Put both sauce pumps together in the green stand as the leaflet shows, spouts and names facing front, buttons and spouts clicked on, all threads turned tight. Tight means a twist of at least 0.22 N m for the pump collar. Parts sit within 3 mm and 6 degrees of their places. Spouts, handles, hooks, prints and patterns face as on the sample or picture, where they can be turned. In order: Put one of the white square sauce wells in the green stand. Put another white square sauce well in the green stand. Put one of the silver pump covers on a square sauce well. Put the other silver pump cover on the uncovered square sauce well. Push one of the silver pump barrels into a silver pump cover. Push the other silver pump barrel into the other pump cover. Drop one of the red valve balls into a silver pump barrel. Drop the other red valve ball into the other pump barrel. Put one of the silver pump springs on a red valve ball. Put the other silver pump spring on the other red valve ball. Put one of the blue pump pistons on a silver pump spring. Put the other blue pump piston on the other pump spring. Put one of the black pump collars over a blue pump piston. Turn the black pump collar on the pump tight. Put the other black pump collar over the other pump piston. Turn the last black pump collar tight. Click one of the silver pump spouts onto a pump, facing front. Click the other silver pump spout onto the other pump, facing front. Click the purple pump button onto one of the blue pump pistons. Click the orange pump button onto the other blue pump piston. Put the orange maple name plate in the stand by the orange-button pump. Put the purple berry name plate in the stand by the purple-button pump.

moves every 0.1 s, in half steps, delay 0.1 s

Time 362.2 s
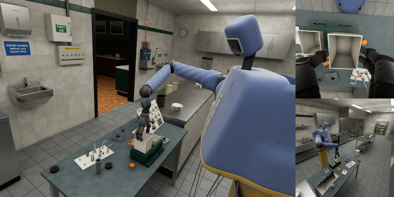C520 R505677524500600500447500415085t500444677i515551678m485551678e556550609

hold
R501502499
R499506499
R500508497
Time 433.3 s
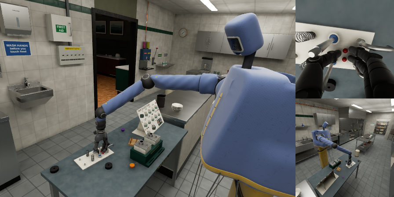C520 R420724529500600500561500579018t500479676i515520678m485520678e508575557

hold
hold
Rt500503501i500497500
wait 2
Rt500503501i500497500
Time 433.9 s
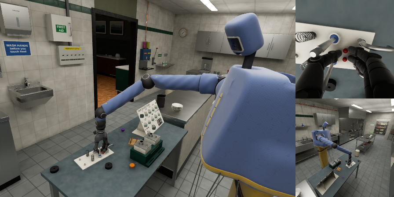C520 R420724529500600499561501579016t500481677i515518678m485520678e508575557

R504502498501498499500t500503501
Rt500504500i500497500
Rt500506499i500497500
Rt500508497
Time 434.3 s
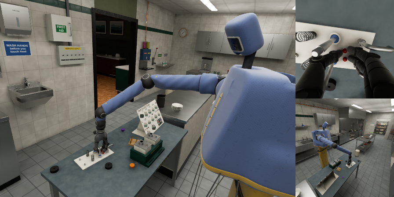C520 R420724529500600499560501580012t500483678i515515678m485520678e507575557

Rt500509496i500497500
Ri500497500
R503502500t500506497
Rt500505497
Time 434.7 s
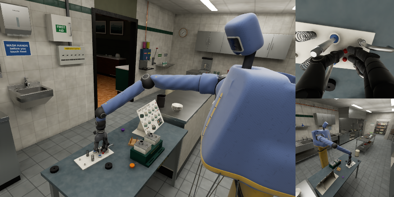C520 R420724529500600500560500580008t500487676i515515679m485520678e507575557

Rt500504498
R504500498t500503499
R503484497t500502500
R503468497t500501500
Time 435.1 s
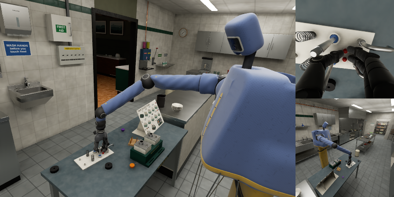C520 R420724529500600500560500580009t500486676i515515679m485520678e507575557

R501456499t500499500
R503454497t500499500
R503454497
R504456498t500502500i500498500
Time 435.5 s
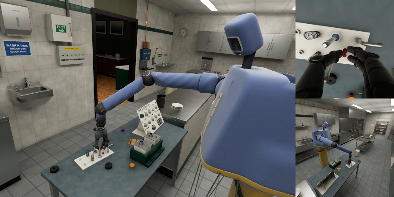C520 R420715529500600500560500580010t500484677i515515679m485520678e508570560

R514450502t500504500
R532446507t500505499i500498500
R560444514500502500500
R583444518500504500500
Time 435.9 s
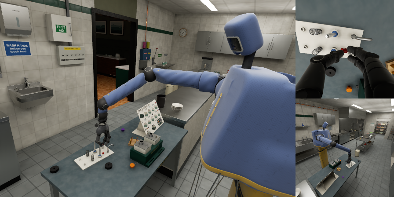C520 R425706530500600500560500580009t500486677i515516680m485520678e511562565

R596444522499506499500
R596446522499506499500
R598448523500504497500
R598450523500504497500e563462565
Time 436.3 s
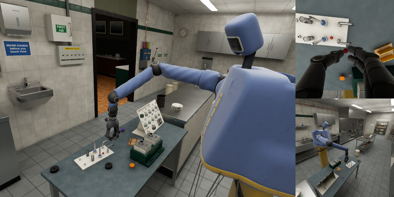C520 R444694535499600500563501577009t500487677i515516680m485520678e524553582

R598454523500506497500e564464560
R602460524500506497500
R606468526500504497500
R606472526500504497500
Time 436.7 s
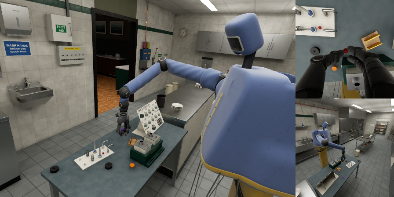C520 R465685541499600500566500575009t500487677i515516680m485520678e538545596

R606482526500506497500
R609488525500506497500e579494553
R609494525500506497500e583498551
R607500524e589520553
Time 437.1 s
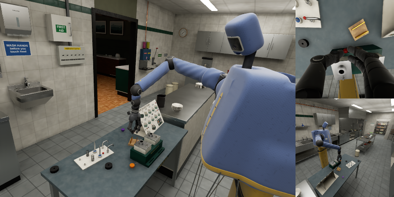C520 R490682547499600500569501572009t500487677i515516680m485520678e560542611

R609508525501506499500e596544554
R606510526500506500500
R602512524499506499500
R592508521
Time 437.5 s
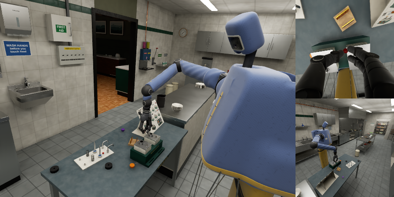C520 R510684553499600500572501570009t500487677i515516680m485520678e576548619

R570506515501504499500
R546504509
R523500502
hold
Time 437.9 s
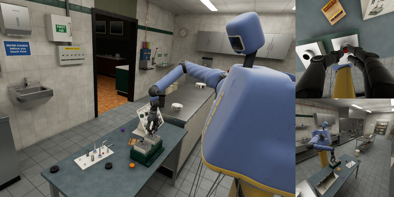C520 R523686556499600500573500568009t500487677i515516680m485520678e589550624

hold
hold
R501502499
R501506499
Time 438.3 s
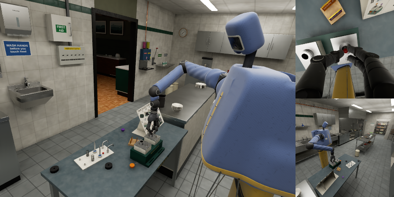C520 R523686556500600500573500568009t500487677i515516680m485520678e590550624

R500506497
hold
hold
Rt500498499
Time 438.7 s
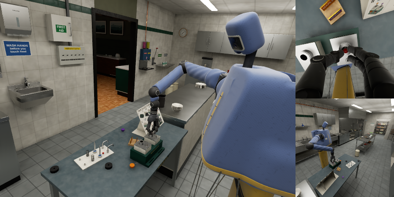C520 R523687556500600500573500568009t500487677i515516680m485520678e590551624

hold
Ri500498500
Rt500501500i500500501
Ri500502500m500501500
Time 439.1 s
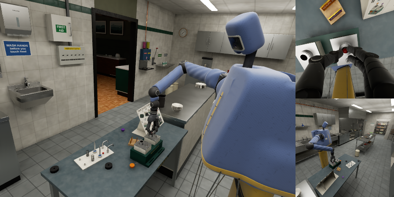C520 R523687556500600500573500568011t500484676i515515680m485520678e590551624

Rt500500501i500504500m500503500
Rt500498500i500505500m500504500
Rt500496500i500506500m500505500
Rt500493500i500509499m500505500
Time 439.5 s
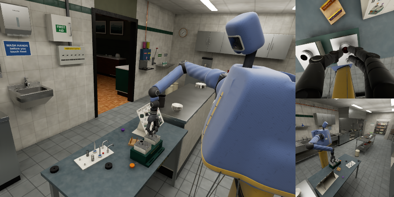C520 R523687556500600500573500568015t500484677i515518680m485523678e590551624

Rt500494500i500507498m500501500
Ri500502498m500497500
Ri500498499m500496500
hold
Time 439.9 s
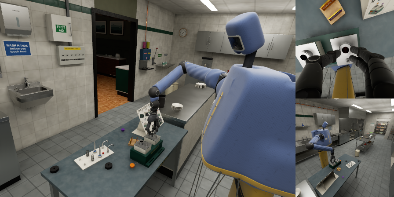C520 R523687556500600500573500568025t500477677i515524678m485524678e590551624

Ri500498500
hold
Ri500499500
hold
R501494499t500501500
R501478499t500505498i500497499m500497499e507484501
R496460496500502500500t500502500i500498500m500498500e506476500
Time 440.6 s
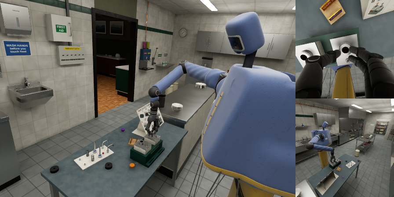C520 R523687556500600500573500568022t500477677i515522678m485522678e590551624

R468456485500508500500t500505498i500497499m500496499
R436466475500516500500t500509497i500493498m500493498
R411486468501522499500t500498501i500500501m500500501
R400508464501526499500t500495502i500502501
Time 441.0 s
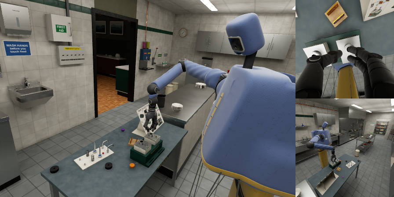C520 R516680554499600500577501564012t500484675i515518677m485517677e585546622

R396516463500528500500e409514461
R399518466499528501500m500502500e414514458
R400516464500528503500e416514456
R402514463501526501500
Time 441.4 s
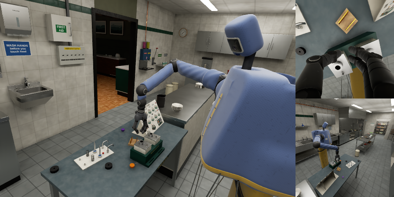C520 R495683547501600500588499547018t500479677i515519678m485519678e564548613

R400516461501526501500
R399520463500528503500
R398516464500528503500
R399516466500528503500e429524441
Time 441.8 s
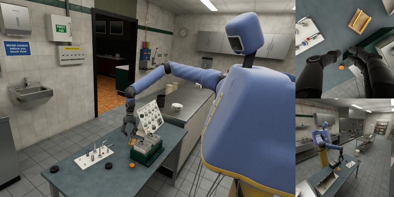C520 R473687540501600500596499529019t500479677i515520678m485520678e546552602

R399516463500526503500
R399516463501526501500
R398514464501528501500
R400518464501528501500
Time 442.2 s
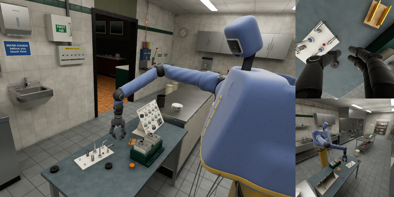C520 R451691533501600500600499509019t500479677i515520678m485520678e530557589

R405518465500526503500
R413514468500524503500
R435510476500518503500
R457506482503512503500e469514453
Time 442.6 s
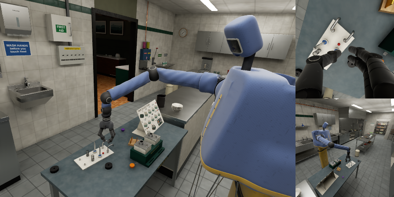C520 R431695526501600499599499490019t500479677i515520678m485520678e517564574

R480500493
hold
R504500498499500501500
hold
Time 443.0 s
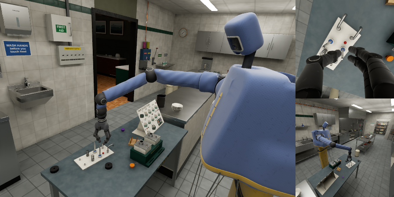C520 R424696524501600500599499484019t500479677i515520678m485520678e513565568

R501494499
R501480499500506500500
R503466500500514500500
R504472498500536500500
